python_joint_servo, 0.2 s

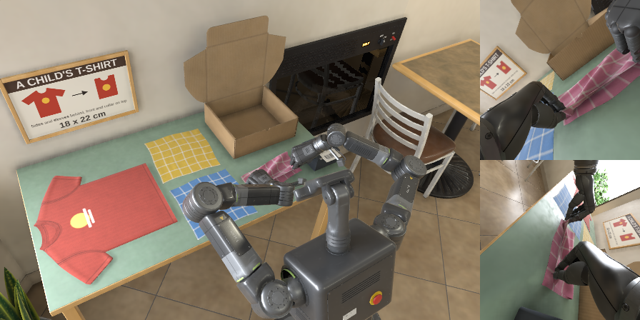R joints 102 63 -68 107 104 -64 -50, 560 -219 30, 37 0 -93, 9 100 3, 0, tips 15 42 126, 16 54 126, 6 45 63, -10 43 56, -22 41 51. L joints 134 14 -107 119 49 -86 112, 544 -22 32, 37 -1 -93, -93 1 -37, 0, tips 13 -42 124, 21 -51 126, 5 -49 126, -12 -47 122, -27 -49 109. Torso joints 91. Base. Camera -236 574 1157, 59 -38 -71, -51 -86 4
right.servo_j([1.786, 1.107, -1.192, 1.872, 1.816, -1.111, -0.866])
right.gripper.move(0.000)
right.move_thumb(0.015, 0.042, 0.126)
right.move_index(0.016, 0.054, 0.126)
right.move_middle(0.006, 0.045, 0.063)
right.move_ring(-0.010, 0.043, 0.056)
right.move_little(-0.022, 0.041, 0.051)
left.servo_j([2.342, 0.238, -1.865, 2.078, 0.863, -1.501, 1.950])
left.gripper.move(0.000)
left.move_thumb(0.013, -0.042, 0.124)
left.move_index(0.021, -0.051, 0.126)
left.move_middle(0.005, -0.049, 0.126)
left.move_ring(-0.012, -0.047, 0.122)
left.move_little(-0.027, -0.049, 0.109)
torso.move(0.091)
base.move(0.000, 0.000, 0.000)

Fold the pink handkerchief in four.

right.servo_j([1.776, 1.112, -1.195, 1.880, 1.811, -1.102, -0.868])
right.move_thumb(0.018, 0.067, 0.116)
right.move_index(0.021, 0.028, 0.115)
right.move_little(-0.021, 0.041, 0.051)
left.servo_j([2.335, 0.233, -1.873, 2.090, 0.846, -1.513, 1.967])
left.move_thumb(0.018, -0.070, 0.110)
left.move_index(0.020, -0.033, 0.118)
left.move_middle(0.005, -0.040, 0.121)
left.move_little(-0.027, -0.050, 0.109)
